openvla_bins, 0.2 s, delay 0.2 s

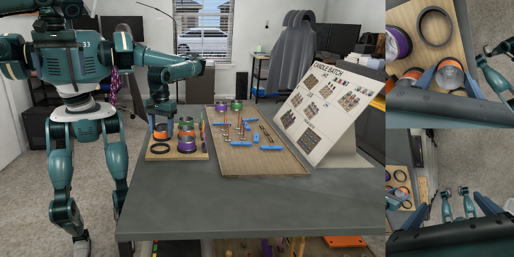R -396 -170 810, 0 92 38, -95 12 -28, 110. L -114 12 988, 0 92 40, -88 -18 43, 66. Base. Camera 430, 0 -92 -38

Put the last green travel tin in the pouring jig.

128 128 128 128 128 128 255 128 121 125 128 128 128 151 128 128 128
